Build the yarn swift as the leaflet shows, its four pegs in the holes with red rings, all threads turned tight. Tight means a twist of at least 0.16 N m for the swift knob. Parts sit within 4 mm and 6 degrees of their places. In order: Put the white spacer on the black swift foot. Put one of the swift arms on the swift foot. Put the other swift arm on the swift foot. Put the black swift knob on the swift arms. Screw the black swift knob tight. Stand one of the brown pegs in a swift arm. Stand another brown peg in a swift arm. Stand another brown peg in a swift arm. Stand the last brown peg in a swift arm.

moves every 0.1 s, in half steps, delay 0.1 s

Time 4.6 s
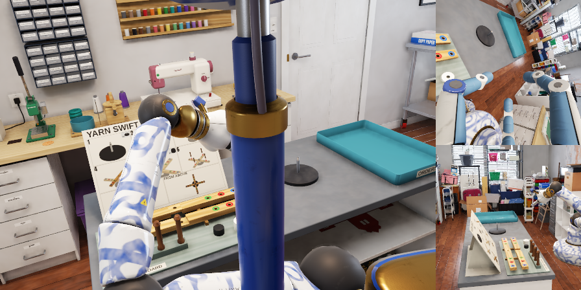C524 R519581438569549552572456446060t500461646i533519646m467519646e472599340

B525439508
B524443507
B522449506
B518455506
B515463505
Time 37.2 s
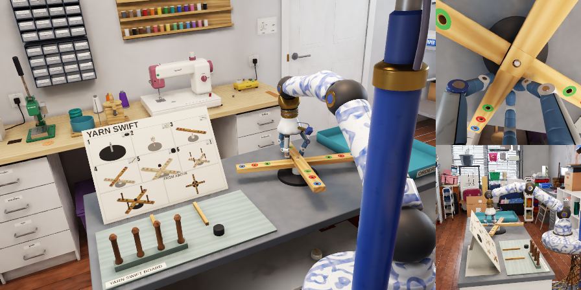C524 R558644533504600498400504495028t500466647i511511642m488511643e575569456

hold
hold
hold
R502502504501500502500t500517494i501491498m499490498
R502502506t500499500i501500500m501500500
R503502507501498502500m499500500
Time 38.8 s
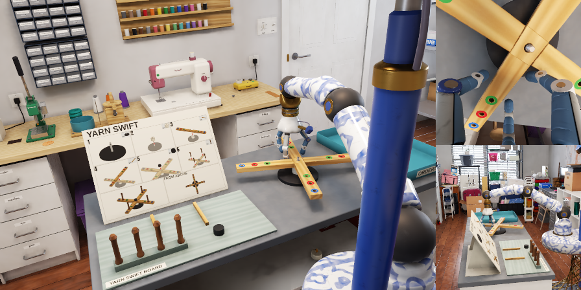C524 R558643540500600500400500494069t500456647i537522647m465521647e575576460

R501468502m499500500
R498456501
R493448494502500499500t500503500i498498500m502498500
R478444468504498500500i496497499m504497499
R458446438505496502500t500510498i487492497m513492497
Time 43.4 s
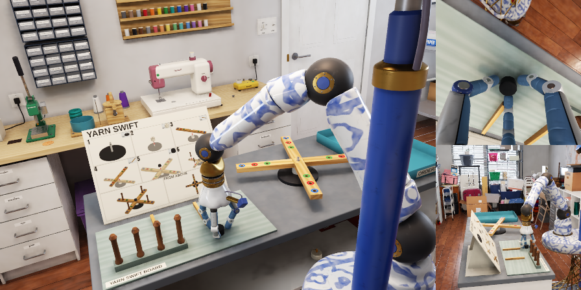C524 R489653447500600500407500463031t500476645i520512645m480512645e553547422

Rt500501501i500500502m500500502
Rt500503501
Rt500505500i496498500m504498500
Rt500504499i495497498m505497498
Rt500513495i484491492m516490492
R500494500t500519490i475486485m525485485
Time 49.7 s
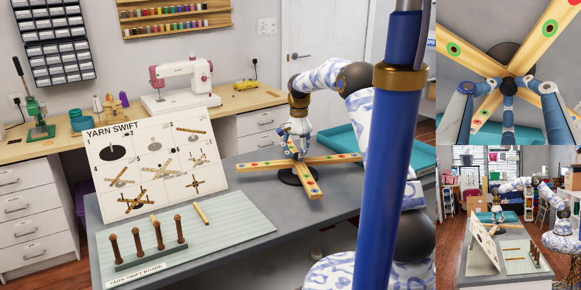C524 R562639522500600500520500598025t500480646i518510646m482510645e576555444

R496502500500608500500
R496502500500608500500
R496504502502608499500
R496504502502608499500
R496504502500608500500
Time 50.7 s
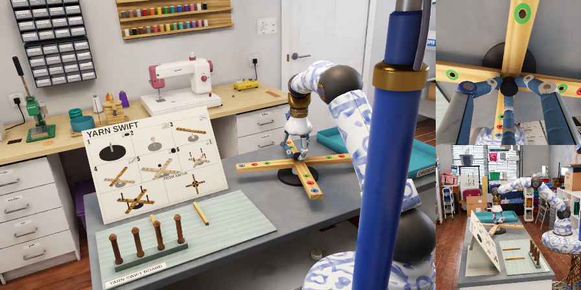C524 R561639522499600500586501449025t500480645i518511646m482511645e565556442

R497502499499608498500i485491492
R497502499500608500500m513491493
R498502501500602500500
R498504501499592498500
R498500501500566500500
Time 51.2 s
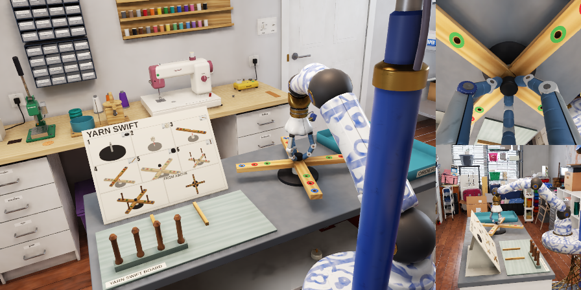C524 R561639522500600500508500400025t500480646i519510646m483511645e558558441

R498498501500532500500
R496500502
Rt500511495i482492491
hold
R500500500500496500500t500505498i491496496m506495497e491504500
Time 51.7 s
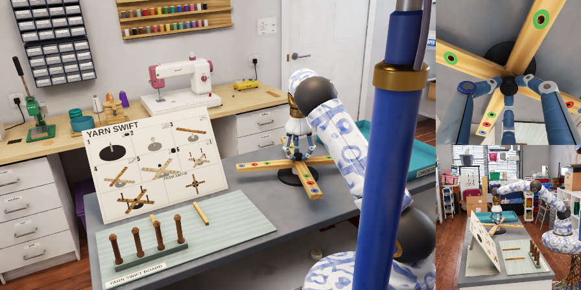C524 R561639522500600500494500400025t500480645i519510646m483511645e552561441

R502498499500494500500t500499500i500499500m501500500
R504498498500488500500t500499500i501500500m499500500
R504498498500482500500t500499500i501500500m499501500
R502498499500466500500t500498500i502501500m499501500
R500498500500442500500t500498500i503501500m499502500
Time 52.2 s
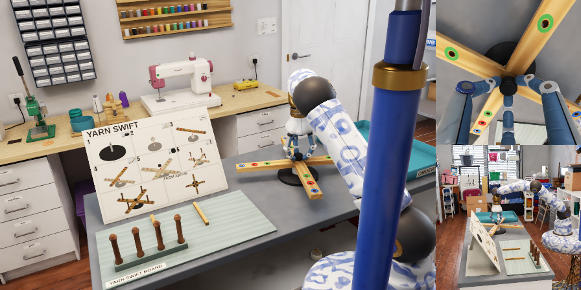C524 R561639521500600500510500400030t500477646i521511646m480511646e552561441

R502496499500418500500t500495500i504503500m496503500
R500496500500398500500m496503500
R500498500500386500500m496502500
R500498500500384500500t500498500
R500498500501384502500
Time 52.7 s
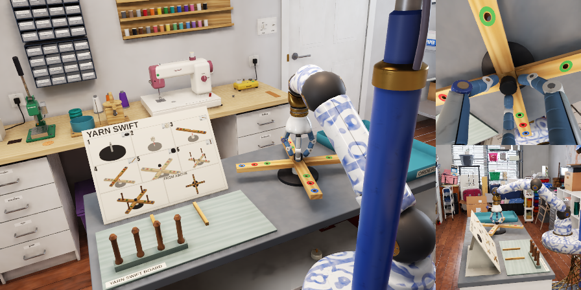C524 R561638521500600500585500448040t500472646i525514646m476514646e558558441

R502498499501384502500t500499501m499500501
R502500499500384500500
R500500500500384500500i500501500
R500498500501384502500
R500498500501384502500
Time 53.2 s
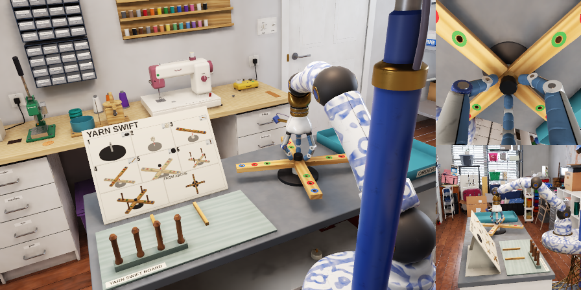C524 R562638522500600500587500550041t500471647i525514646m475515647e564556442

R500500500500384500500
R500500500500384500500
R500500500500384500500
R500498500500384500500
R500500500498384501500
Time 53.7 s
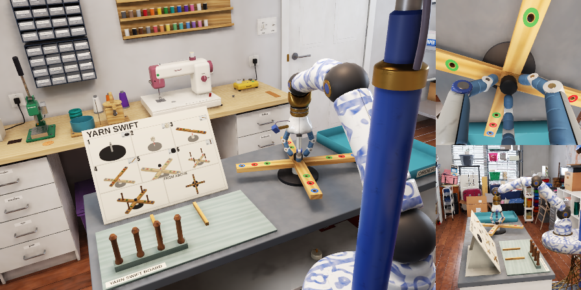C524 R562638522500600500497500600041t500471647i525515646m475515647e570555442

R500500500498384501500
R500500500500384500500
R500498500501384502500
R502500499499384503500
R502500499498384501500
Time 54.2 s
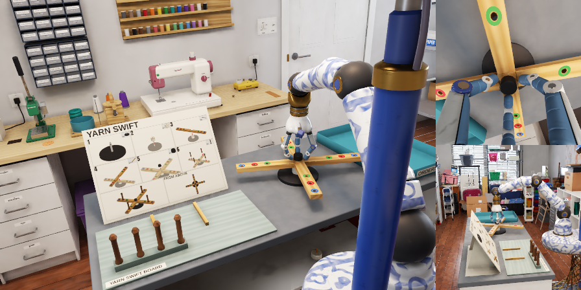C524 R562638522499600500411499545041t500471647i525515646m475515647e577555444

R500500500500384500500
R500498500500384500500
R500500500500384500500
R500500500501384502500
R500500500501384502500e514502503
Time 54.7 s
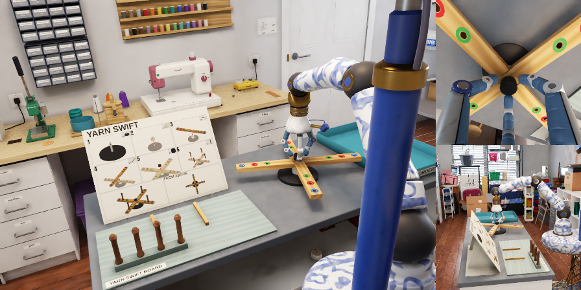C524 R562638522500600500418500443041t500471647i525515646m475515647e582556445

R500500500500384500500
R497500499500384500500t500501500
R500500500498384501500
R500500500498398501500
R500500500500422500500e525508507
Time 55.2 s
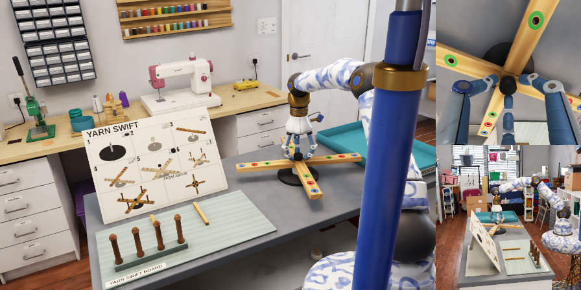C524 R562638522500600500507500400041t500472647i525515646m475515647e587557446

R499502498498438501500e555524517
R500500500498458501500t500506500i496498501m505497500e566532521
R503498503501484502500
R499498498501504502500t500506500i496497500m505497500
R497500499500516500500t500501499m502499499
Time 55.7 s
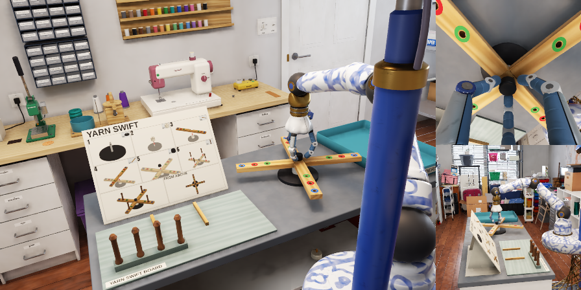C524 R562638522499600500536500407032t500477647i521513647m479512647e597561449

R500500500500534500500t500505497i494496497m506497497
R499498498502558499500t500509496i490494495m510494495
R499498498502584499500t500508497i491495496m509494496
R500498500500602500500t500509497i491496496m508493496
R500498500500612500500t500511496i488494495m511491495
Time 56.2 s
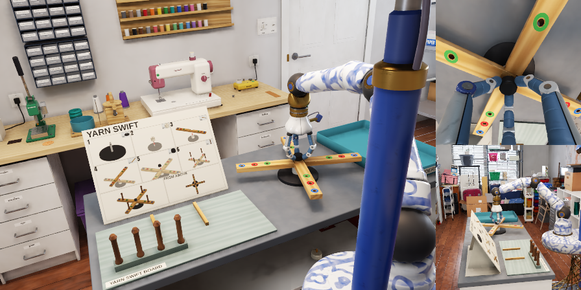C524 R562638522499600500476500403027t500478646i519510646m482512646e593559448

R502498499499616498500t500512495i486493493m512490493
R502498499499618498500t500513494i485492492m514489492
R500498500501616497500t500514494i485491492m516489491e482494495
R500496500502616499500t500515493i484490491m517488490
R502496499502618499500
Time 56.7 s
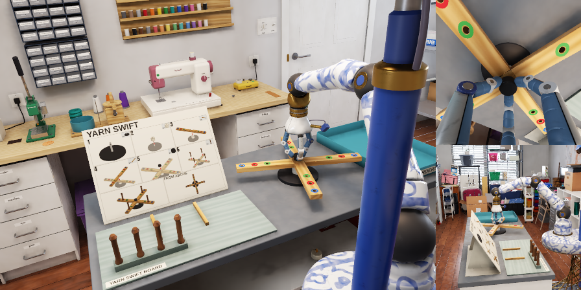C524 R562638522500600500403500474025t500479646i518510645m482511646e588557446

R502496499500618500500t500514494i484491492m515488491
R502496499500616500500i485491492
R502498499499616498500
R502498499499616498500
R502496499501616497500t500513494i486491492m514488492
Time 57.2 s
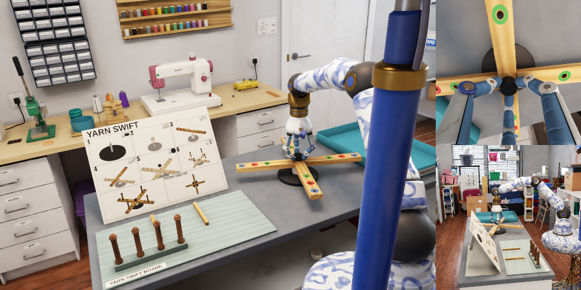C524 R562638522500600499432500573025t500479646i518511645m482511646e581556445

R501496497502616499500
R501498497500616500500t500512495i486491493m513489493
R502498499500618500500
R502498499499616498500
R501496497499616498500
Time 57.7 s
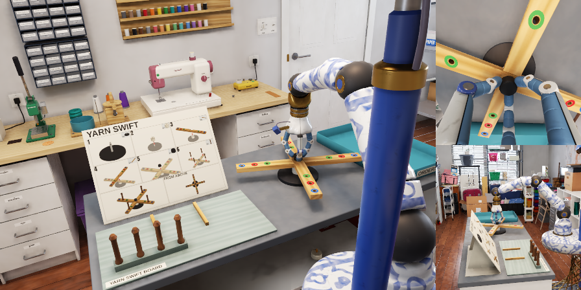C524 R562638522500600500531500595026t500479646i518510645m483511646e576555443

R499498498499616498500i486492493m511489493
R499498498500616500500
R499498498500616500500t500512495i487493494
R499498498499618498500
R499498498499616498500m510489494
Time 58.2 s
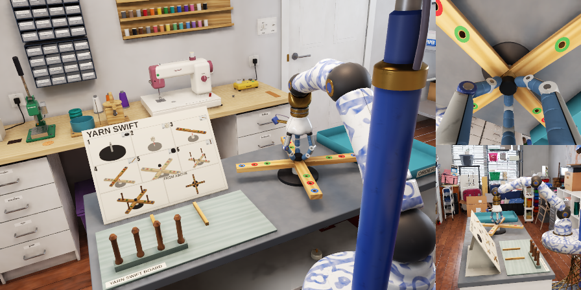C524 R562639522500600500598500517026t500479646i518510645m482511646e569555443

R499498498500616500500i488493494
R499498498500616500500t500511495
R499498498499616498500
R499498498499616498500
R500498500500616500500
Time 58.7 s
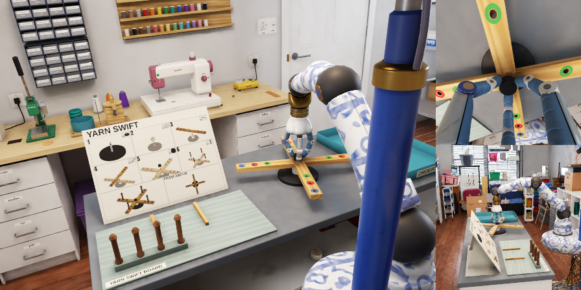C524 R562639521500600500562500422026t500479646i518510645m482510646e563556442

R500498500500602500500
R500498500499578498500
R500500500499562498500e456518499
R500498500500544500500e438526498
R498496501
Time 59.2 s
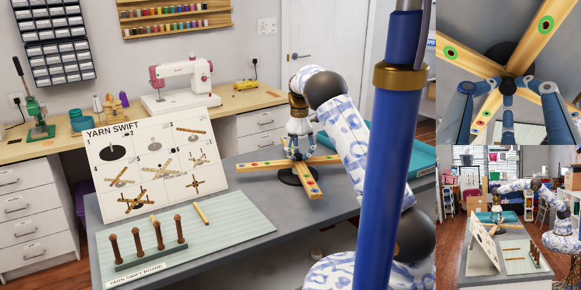C524 R562639521500600500497500400026t500479646i518510645m482510646e554560441

Rt500512494i489492494m512490493
R500496500
Rt500510495i491493495m510491494
Rt500505498i495496498m505496498
R501496502502496499500t500500501i499500500m500500501
R501496502502490499500t500499500i501501500m499500500
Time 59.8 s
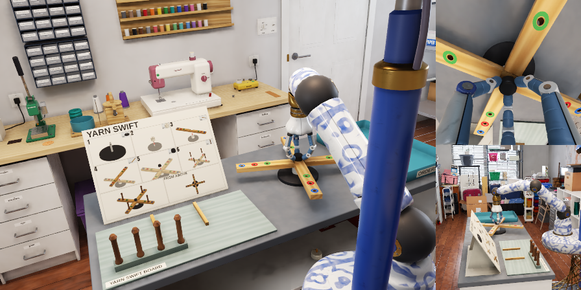C524 R562639521500600500496500400027t500478646i518511646m481510646e552560441

R500496500500484500500t500499500m499500500
R500498500500468500500t500498499i502500499m498500499
R500498500500442500500t500497499i502500499m498501499
R500500500500418500500t500495500i505502500m496503499
R502500499500398500500i505502501m496503500
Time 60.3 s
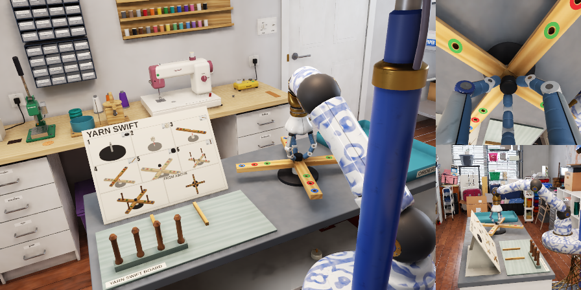C524 R561638522500600500530500405033t500475646i521512645m479511646e555559441

R502498499501388502500i503502501
R500498500501384502500
R500498500500384500500
R500500500500384500500
R500500500500384500500
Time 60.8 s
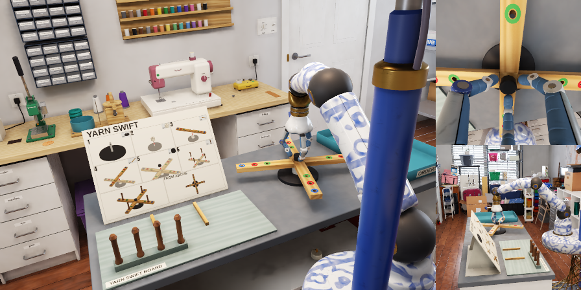C524 R562638522500600500597500477041t500472646i524514646m475514646e562557441

R500498500500384500500
R500498500500384500500
R500500500501384502500
R500500500501384502500
R500498500500384500500
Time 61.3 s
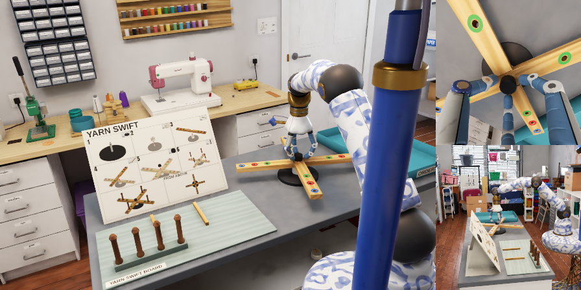C524 R562638522500600501566500575041t500472646i524514646m475514646e568555442

R500498500500384500500
R500500500498384501500
R502500499498386501500
R502500499500384500500e514502503
R500500500500384500500
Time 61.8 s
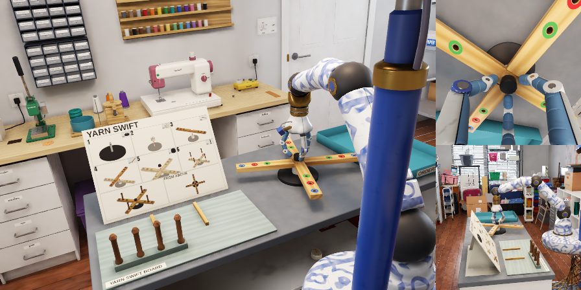C524 R562638522500600500466500594041t500472646i524514646m475514646e573555443

R500500500500384500500
R501500502500384500500
R500498500500384500500
R500500500498384501500
R502500499498384501500
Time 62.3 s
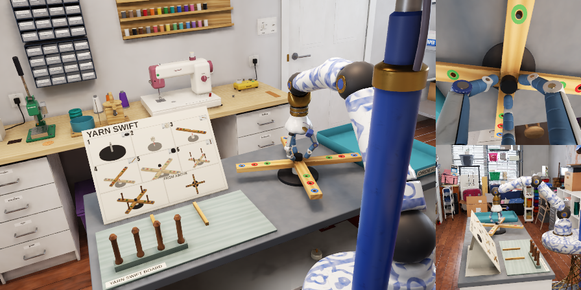C524 R562638522500600500401500515041t500472646i524514646m475514646e579556444

R500500500500384500500
R499498498501384502500
R500498500501384502500
R500500500500384500500
R500500500500384500500t500502500i499499500m502499500
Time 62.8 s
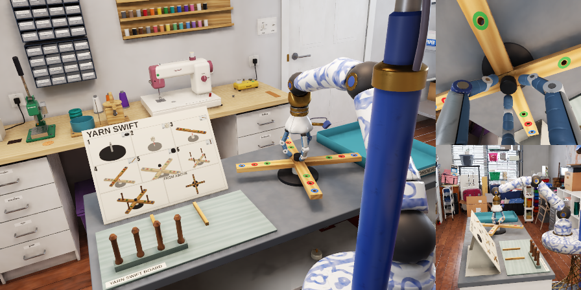C524 R562637522500600500440500420041t500472646i524514646m475514646e585556445

R500500500498384501500t500505498i494496498m506497498
R500500500498398501500t500501500i499499500m501500500
R500500500500422500500t500499501i501500501m499501501
R499504498500438500500t500497501e543518514
R499502498500458500500t500504501i497498501m503498501e560528522
